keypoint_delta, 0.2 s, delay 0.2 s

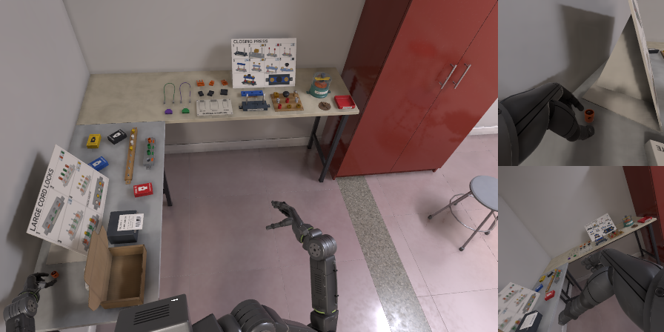R 135 943 578, -92 32 23, 24 -1 97, 81, tips 13 -10 103, 18 89 104, 3 90 105, -11 90 102, -24 88 86. L -678 1254 459, 33 78 54, 86 0 -52, 19, tips 13 -17 105, 13 -61 106, 6 -36 62, -8 -34 55, -18 -33 49. Base. Camera 1309, 5 77 64, 100 -6 0

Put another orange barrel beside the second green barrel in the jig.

R500500500500500501500500501 L497506506504501499496501503t500499500i500500500m500500500r500500500l500500500 B500500500
